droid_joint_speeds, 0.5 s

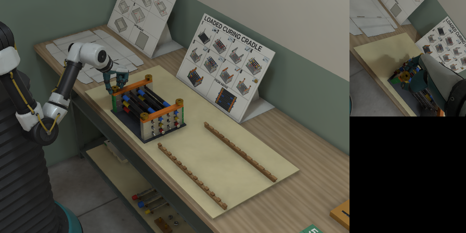R joints 4 15 131 15 -94 5, 417 -261 125, 0 0 -100, 100 9 0, 36, tips 15 21 125, 23 72 125, 6 72 125, -10 41 61, -22 40 55. Torso joints 348. Base. Camera -634 -1446 1138, 62 52 -59, 64 -77 0

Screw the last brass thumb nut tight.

[0.10, -0.31, -0.03, -0.18, -0.11, -0.29, 0.62, 0.000, 0.000, 0.000, 0.000, 0.000, 0.000, 0.000, 0.000, 0.000, 0.000, 0.000, 0.004, -0.001, 0.000, 0.003, 0.000, 0.000, 0.000, 0.000]
